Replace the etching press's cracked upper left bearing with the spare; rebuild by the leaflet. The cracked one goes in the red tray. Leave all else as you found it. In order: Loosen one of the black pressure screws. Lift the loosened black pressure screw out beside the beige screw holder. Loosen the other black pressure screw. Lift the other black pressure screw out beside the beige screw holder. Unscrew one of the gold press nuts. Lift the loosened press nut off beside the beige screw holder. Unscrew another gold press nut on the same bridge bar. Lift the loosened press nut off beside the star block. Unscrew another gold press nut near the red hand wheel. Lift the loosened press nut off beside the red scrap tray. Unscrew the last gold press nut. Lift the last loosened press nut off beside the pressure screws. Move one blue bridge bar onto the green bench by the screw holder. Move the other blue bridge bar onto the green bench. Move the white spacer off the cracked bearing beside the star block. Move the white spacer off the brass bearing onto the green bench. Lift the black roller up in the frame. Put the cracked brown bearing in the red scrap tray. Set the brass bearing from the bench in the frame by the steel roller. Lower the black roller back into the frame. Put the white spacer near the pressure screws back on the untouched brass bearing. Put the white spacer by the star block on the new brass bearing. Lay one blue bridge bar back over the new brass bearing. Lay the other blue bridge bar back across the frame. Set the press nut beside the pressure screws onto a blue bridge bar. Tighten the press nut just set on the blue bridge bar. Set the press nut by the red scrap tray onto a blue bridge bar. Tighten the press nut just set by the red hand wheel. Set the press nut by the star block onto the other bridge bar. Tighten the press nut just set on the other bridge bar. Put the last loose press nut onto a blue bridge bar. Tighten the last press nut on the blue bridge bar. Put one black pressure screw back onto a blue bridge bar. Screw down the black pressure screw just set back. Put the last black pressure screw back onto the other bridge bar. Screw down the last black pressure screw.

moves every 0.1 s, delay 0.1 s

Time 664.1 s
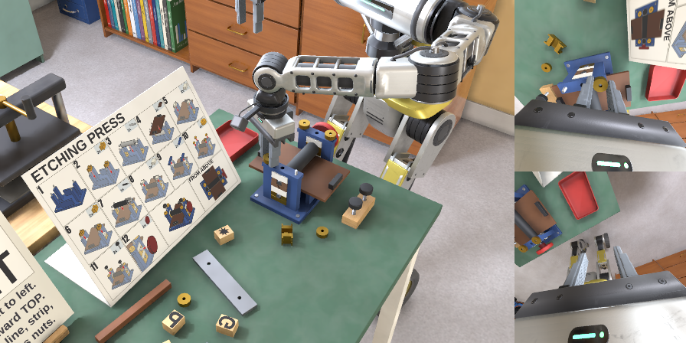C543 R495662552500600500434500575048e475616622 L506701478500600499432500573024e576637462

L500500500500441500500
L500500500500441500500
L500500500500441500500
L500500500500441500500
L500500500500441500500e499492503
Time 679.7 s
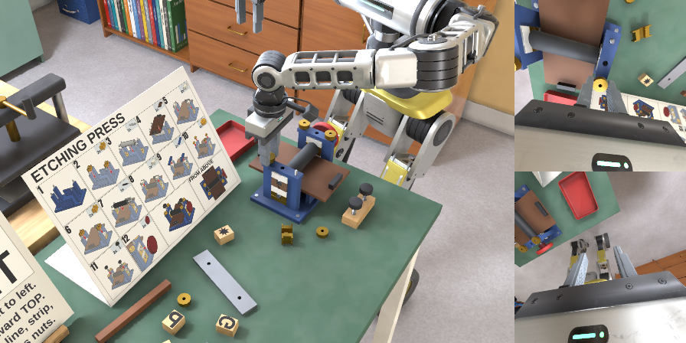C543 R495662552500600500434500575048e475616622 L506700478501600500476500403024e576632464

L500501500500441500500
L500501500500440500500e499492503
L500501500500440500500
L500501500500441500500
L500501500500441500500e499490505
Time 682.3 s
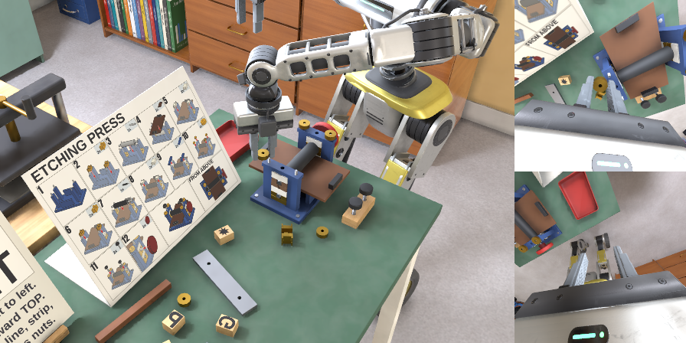C543 R495662552500600500434500575048e475616622 L501697473500600501600500502024e571627469

L486522486499554501500
L486528487499554501500
L486532488500555500500
L489537489500555500500
L491540492500553501500
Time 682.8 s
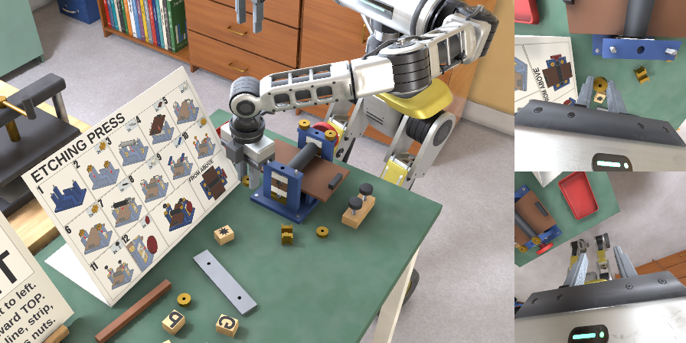C543 R495662552500600500434500575048e475616622 L494711466501600501554500416024e563643471

L494539495500546501500
L497533497499536501500
L499522499499521501500
L500512500
L500506500500501500500
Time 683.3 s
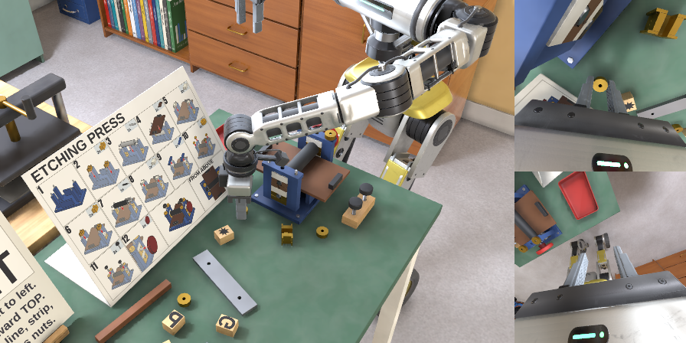C543 R495662552500600500434500575048e475616622 L492728464500600500492500400024e560653473

L500503500
L500502500
hold
hold
L500501500500500500513
hold
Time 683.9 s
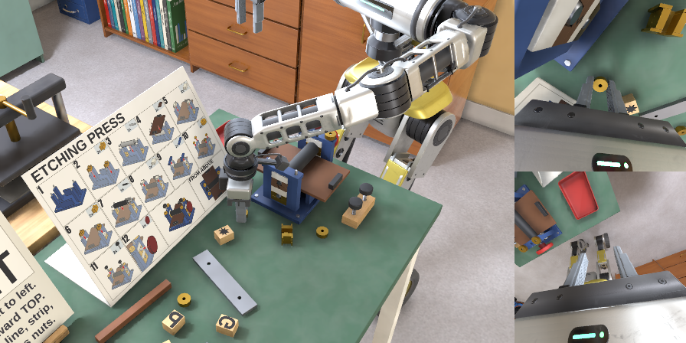C543 R495662552500600500434500575048e475616622 L492729464500600500492500400037e560654473

hold
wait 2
L500496500
L500491500e501491499
L500486500
L500481501500503500500
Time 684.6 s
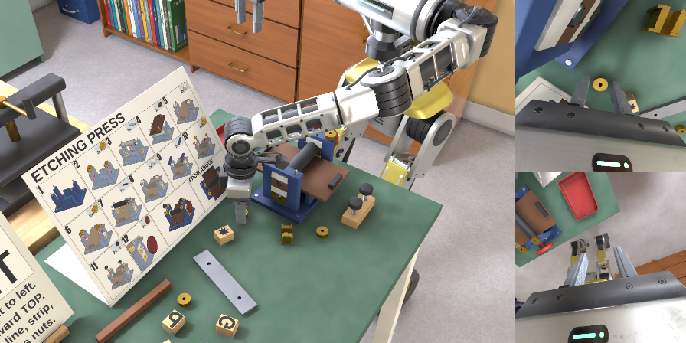C543 R495663552500600500434500575048e475617622 L492727464500600500492500400037e560651473

L502468502501518500500
L504455504500535500500
L507450510500546500500
L512453516500550499500
L517459521500552499500
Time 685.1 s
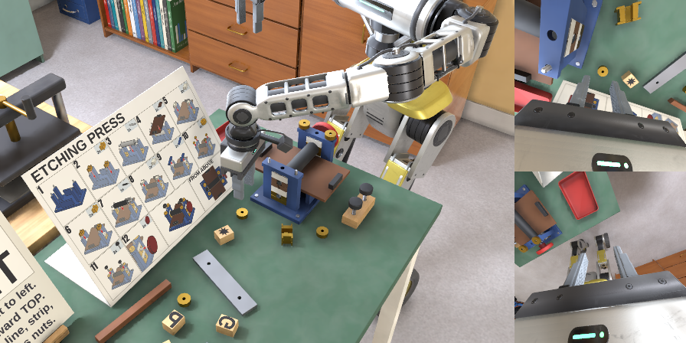C543 R495662552500600500434500575048e475617622 L494706467500600500441500419037e566638469

L520465525500553500500
L523473528501552500500e519480491
L525479531500552499500e518485492
L526485533500553499500e515491493
L526490533500553499500e515495493
